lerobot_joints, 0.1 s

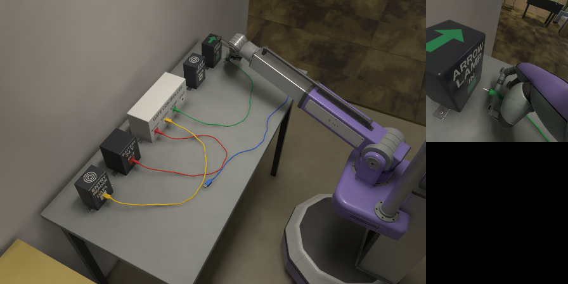R joints 12 102 248 -27 -75 86, 844 -233 33, 38 10 -92, 4 -99 -9, 0, tips 20 36 105, 24 56 104, 7 33 70, -8 29 64, -18 31 57. Torso joints 426. Base. Camera 172 1094 1156, 32 -57 -76, -87 -49 0
{"j1.pos": 11.5, "j2.pos": 101.5, "j3.pos": 248.0, "j4.pos": -27.2, "j5.pos": -75.1, "j6.pos": 85.7, "grip.pos": 0, "thumb_x.pos": 20.4, "thumb_y.pos": 36.5, "thumb_z.pos": 105.2, "index_x.pos": 24.2, "index_y.pos": 55.6, "index_z.pos": 103.8, "middle_x.pos": 6.9, "middle_y.pos": 32.6, "middle_z.pos": 69.7, "ring_x.pos": -8.2, "ring_y.pos": 28.7, "ring_z.pos": 63.8, "little_x.pos": -17.6, "little_y.pos": 31.0, "little_z.pos": 56.6, "t1.pos": 426.4, "forward.pos": 0.0, "left.pos": 0.0, "turn_left.pos": 0.0}

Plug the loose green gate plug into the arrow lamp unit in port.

{"j1.pos": 11.5, "j2.pos": 101.5, "j3.pos": 247.7, "j4.pos": -27.3, "j5.pos": -75.0, "j6.pos": 85.7, "grip.pos": 0, "thumb_x.pos": 22.0, "thumb_y.pos": 49.5, "thumb_z.pos": 95.3, "index_x.pos": 20.9, "index_y.pos": 46.1, "index_z.pos": 97.5, "middle_x.pos": 6.8, "middle_y.pos": 32.6, "middle_z.pos": 69.5, "ring_x.pos": -8.1, "ring_y.pos": 28.5, "ring_z.pos": 62.9, "little_x.pos": -16.6, "little_y.pos": 31.1, "little_z.pos": 57.6, "t1.pos": 426.4, "forward.pos": -0.1, "left.pos": -0.2, "turn_left.pos": 0.0}
